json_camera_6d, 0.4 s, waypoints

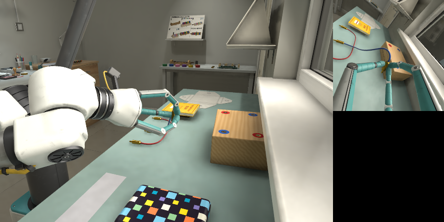R 22 10 567, 67 11 73, 73 5 -68, 5, tips 0 -17 198, 4 2 199, -4 2 199. Base. Camera 340, 0 -95 -32
{"arm": {"position": [0.022, 0.010, 0.567], "rotation": [0.109, -0.993, 0.052, 0.733, 0.045, -0.678], "gripper": 0.005, "thumb": [0.000, -0.017, 0.198], "index": [0.004, 0.002, 0.199], "middle": [-0.004, 0.002, 0.199]}, "base": [0.000, 0.000, 0.000]}

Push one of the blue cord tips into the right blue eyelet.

{"arm": {"position": [0.024, 0.009, 0.566], "rotation": [0.109, -0.993, 0.052, 0.733, 0.045, -0.678], "gripper": 0.012, "thumb": [0.000, -0.004, 0.194], "index": [-0.015, -0.008, 0.190], "middle": [0.015, -0.008, 0.190]}, "base": [0.000, -0.001, 0.000]}
